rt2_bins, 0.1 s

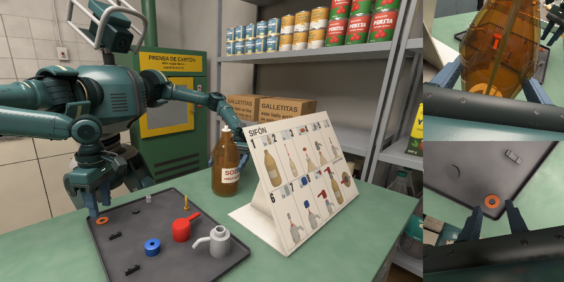R 309 -315 53, 0 0 -100, 33 -94 0, 40. L 533 -12 98, 4 -97 -25, -100 -4 -1, 92. Base. Camera 783 -618 382, -43 86 -29, 89 45 1

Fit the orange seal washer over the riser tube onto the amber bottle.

0 128 129 121 128 128 130 163 128 128 128 128 128 128 64 128 128 128
